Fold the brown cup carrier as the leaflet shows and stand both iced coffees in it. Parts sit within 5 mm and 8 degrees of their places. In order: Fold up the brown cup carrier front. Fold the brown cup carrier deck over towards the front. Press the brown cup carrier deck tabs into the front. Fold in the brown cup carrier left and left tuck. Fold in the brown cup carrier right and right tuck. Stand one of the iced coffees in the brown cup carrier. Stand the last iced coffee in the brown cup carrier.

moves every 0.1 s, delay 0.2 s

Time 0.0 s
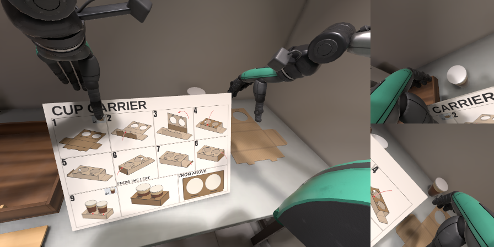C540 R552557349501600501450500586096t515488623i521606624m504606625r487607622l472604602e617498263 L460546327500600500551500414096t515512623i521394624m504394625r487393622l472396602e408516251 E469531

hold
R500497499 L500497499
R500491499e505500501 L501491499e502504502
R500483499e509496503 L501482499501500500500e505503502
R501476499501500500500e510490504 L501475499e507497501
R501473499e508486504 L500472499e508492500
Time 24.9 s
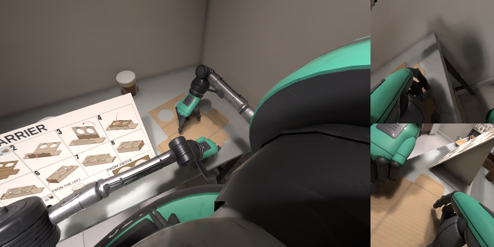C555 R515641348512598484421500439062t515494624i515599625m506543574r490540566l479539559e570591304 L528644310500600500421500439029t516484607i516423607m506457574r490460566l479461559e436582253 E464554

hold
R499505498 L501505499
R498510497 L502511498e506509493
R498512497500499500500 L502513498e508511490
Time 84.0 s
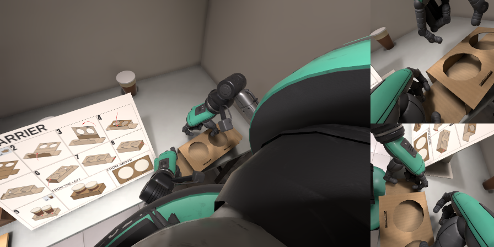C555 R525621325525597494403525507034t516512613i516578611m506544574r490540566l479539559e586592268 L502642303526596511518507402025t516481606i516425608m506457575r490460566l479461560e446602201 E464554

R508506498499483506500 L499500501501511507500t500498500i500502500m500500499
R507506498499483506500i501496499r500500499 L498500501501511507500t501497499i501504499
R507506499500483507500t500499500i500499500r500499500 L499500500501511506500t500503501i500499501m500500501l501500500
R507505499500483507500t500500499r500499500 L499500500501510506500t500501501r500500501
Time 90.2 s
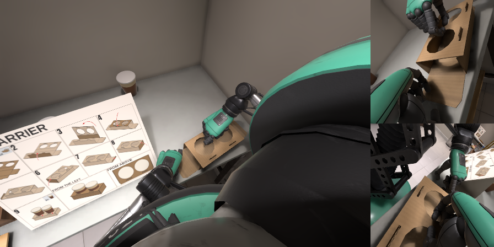C555 R537635327500600500417500444004t518533606i518560607m507544569r490541561l478540555e594587272 L500647303503600509473510404021t516478607i517428607m506457575r490460566l479461559e436599211 E464554

hold
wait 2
L500501500
L500503500
hold
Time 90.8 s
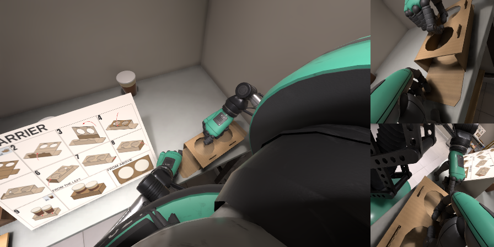C555 R537635327500600500417500444004t518533606i518560607m507544569r490541561l478540555e594587272 L500648303503600509473510404021t516478607i517428607m506457575r490460566l479461559e436600211 E464554

hold
L500502500
L500504500
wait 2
L500503501t501501501
hold
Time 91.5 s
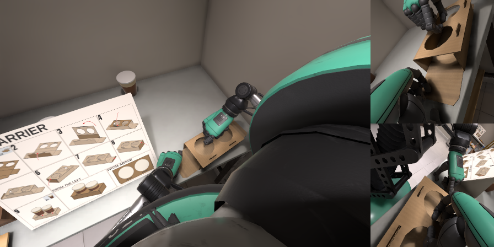C555 R537635327500600500417500444004t518533606i518560607m507544569r490541561l478540555e594587272 L500649303503600509473509404021t516478606i517428607m506457575r490460566l479461559e436600211 E464554

hold
L504502504t502501502
L508500506
L511500508
L511501507
L507501505
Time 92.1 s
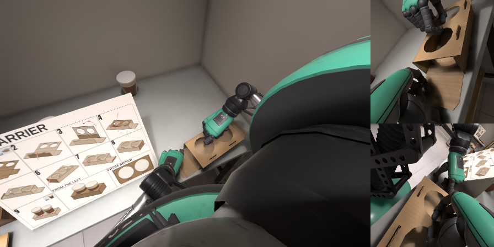C555 R537635327500600500417500444004t518533606i518560607m507544569r490541561l478540555e594587272 L502649305503600509473509404021t517479607i517428607m506457575r490460566l479461559e438600213 E464554

L504500503
L503497503
L503494503t504498499
L504491503
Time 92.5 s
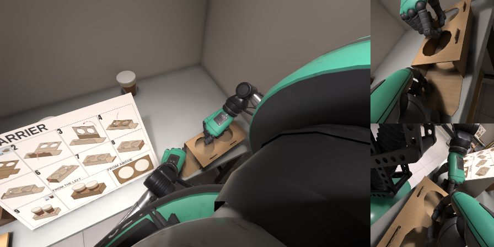C555 R538635328500600500417500444005t518532606i518559608m507544569r490541561l478540555e594587272 L503648306503600509473509404023t515480608i517428607m506457575r490460566l479461559e439600214 E464554

L504489502t504497498e499499505
L504488503t504496498
L505488503
L507487504t504495498
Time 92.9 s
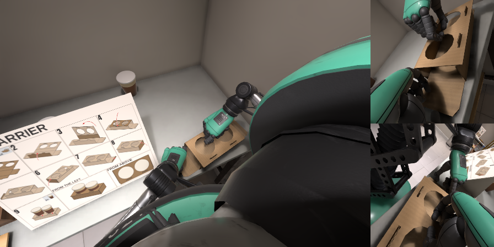C555 R538635328500600500417500444005t518532606i518559608m507544569r490541561l478540555e594587272 L504645306503600509473509404023t515481607i517428607m506457575r490460566l479461559e439600214 E464554

L508486505
L508486505t505494498
L508487506
L507490505
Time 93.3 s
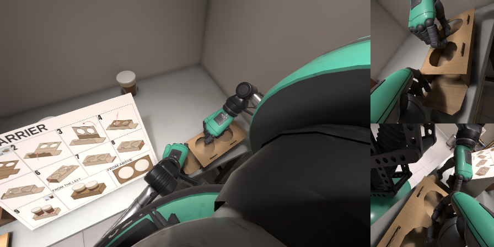C555 R538635328500600500417500444005t518532606i518559608m507544569r490541561l478540555e594587272 L506640307503600509473509404022t516479606i517428607m506457575r490460566l479461559e440600217 E464554

L504493503500499500500t502499501i499496500
L495495496499495498500t500507506i498491504
L487495491499491495500t501516514i498486512
L487497491499487493500t497518516i499490514
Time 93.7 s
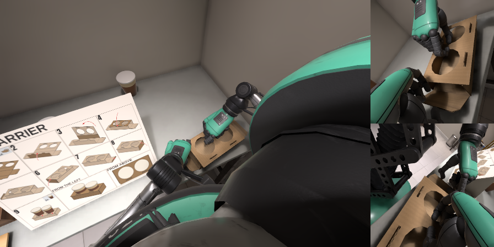C555 R538635328500600500417500444005t518532606i518559608m507544569r490541561l478540555e594587272 L506636308504600508475509404023t519478607i516424609m506457575r490460566l479461559e441600217 E464554

L493499494500486492500t496511511
L497501497500485491500i501497504
L498502498501486492500i500498502
L499506499504493495500i500498501
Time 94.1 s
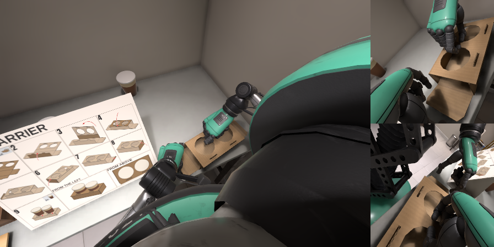C555 R538635328500600500417500444005t518532606i518559608m507544569r490541561l478540555e594587272 L503636305512599509492510401046t516495623i515413623m506457575r490460566l479461559e441601211 E464554

L500511498508500498500t500501500
L499513498511504500500
L500513498511505500500
L500508499507504500500
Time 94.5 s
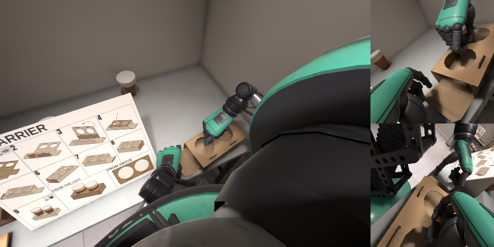C555 R538635328500600500417500444005t518532606i518559608m507544569r490541561l478540555e594587272 L503639304518597519500519402047t515496623i515411624m506457575r490460566l479461559e442601203 E464554

hold
hold
hold
L504502504497499500500
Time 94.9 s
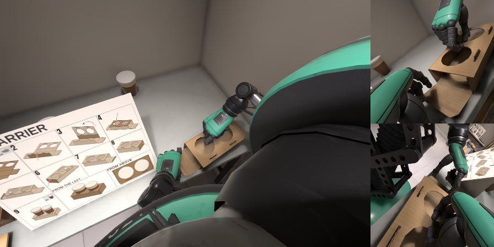C555 R537635328500600500417500444005t518532606i518559608m507544569r490541561l478540555e594587272 L503641304518595524496526403047t515496623i515411624m506457575r490460566l479461559e440601201 E464554

L508504507494498500500
L508501507492497500500e509502517
L504498504491496500500
L501496502491496500500
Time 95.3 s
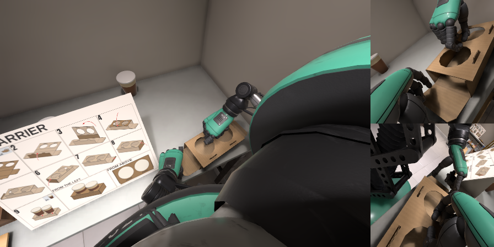C555 R537635328500600500417500444005t518532606i518559608m507544569r490541561l478540555e594587272 L505642306518597518499519402047t515496623i515411624m506457575r490460566l479461559e443602205 E464554

L501496502490496500500t498499500
L502495504488494499500t500499500
L503493505487493499500t501500500
L505492505487494499500t501500500
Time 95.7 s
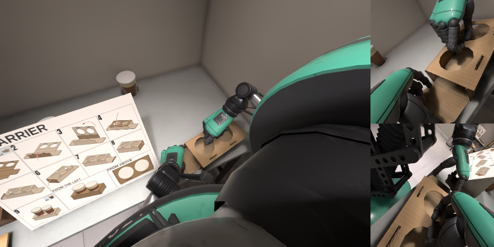C555 R538636328500600500417500444005t518532606i518559608m507544569r490541561l478540555e594587272 L506641307518598506505505400047t514496623i515411624m506457575r490460566l479461559e447602211 E464554

L505493505488495499500t501500500
L502497504489492499500t499500500
L498500502490488499500t500500499
L497503500494489499500t500500499
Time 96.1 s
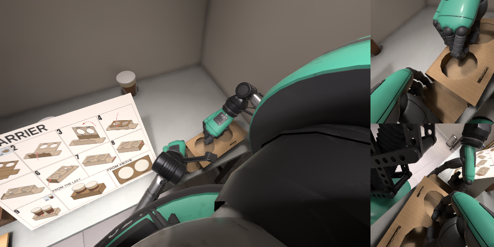C555 R537636328500600500417500444005t518532606i518559608m507544569r490541561l478540555e594587272 L507638308519598491515488402047t514496623i515411624m506457575r490460566l479461559e454602218 E464554

L497505499499491500500t502500500
L496508497503494501500t504500500
L496510497505495502500t506499500i497500500
L496511497506495503500t508499500
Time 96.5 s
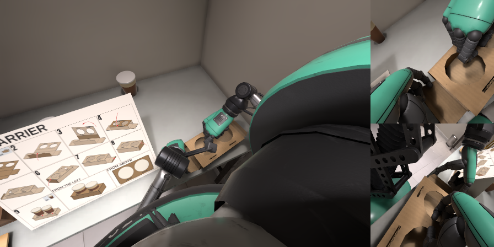C555 R537636328500600500417500444004t518532606i518559608m507544569r490541561l478540555e593587272 L507639308522597491526485405048t509496623i518411624m506457575r490460566l479461559e457602217 E464554

L498511498505496503500t508499501
L499510500500498501500t509499501i496499500
L501509502496499499500i495499500
L502506503497495499500
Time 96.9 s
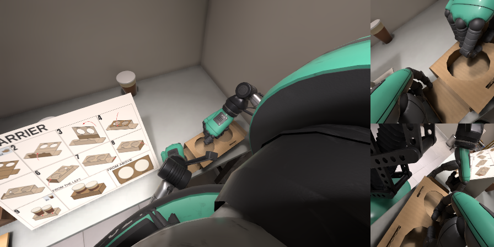C555 R537636328500600500417500444005t518532606i518559608m507544569r490541561l478540555e594587272 L506643307519598498529493405047t511496623i516412624m506457575r490460566l479461559e456603213 E464554

L503503503500492500500t505499500i498499500
L503504501501490501500t501499500
L503504501502491501500i500497500
L502505501502493502500t498499500
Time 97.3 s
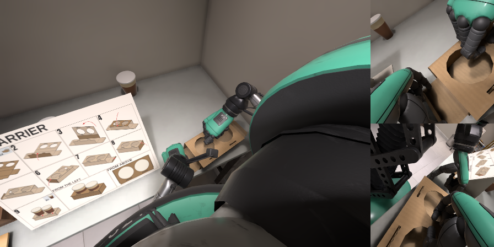C555 R537636328500600500417500444004t518532606i518559608m507544569r490541561l478540555e594587272 L507643308520598499537491408047t517496623i513412624m506457575r490460566l479461559e460603214 E464554

Lt498499500i501497500
L498502499500505500500t498499500i501496500
L495500498498512499500e482500501
L494499497498515499500i502497500e478500503
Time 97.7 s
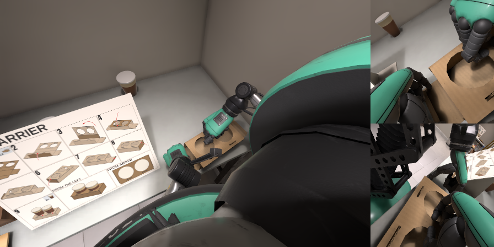C555 R537636328500600500417500444004t518532606i518559608m507544569r490541561l478540555e593587272 L507644308519598501541494409047t515496623i513411624m506457575r490460566l479461559e461603213 E464554

L494498497498515500500e480500501
L495497495504509501500i501501500e485500492
L495495494511502503500
L496496492515497504500t502500500i500502500
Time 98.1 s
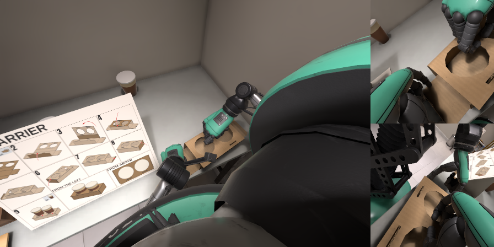C555 R538635327500600500417500444004t518532606i518559608m507544569r490541561l478540555e594587272 L505643307518598496524492403048t513495623i515408624m506457575r490460566l479461559e455603214 E464554

L496496493516496504500t502501500
L496497493516497504500
L496497494515497504500
L498498496510498503500
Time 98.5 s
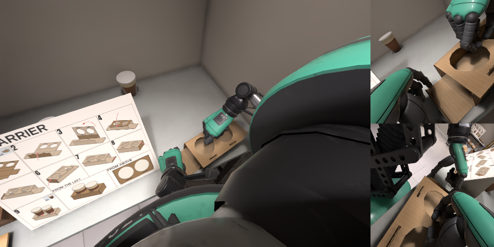C555 R537636328500600500417500444004t518532606i518559608m507544569r490541561l478540555e594587272 L503641304513597520527516405047t515496623i515410624m506457575r490460566l479461559e450603204 E464554

hold
L500500500
hold
Rt501501499
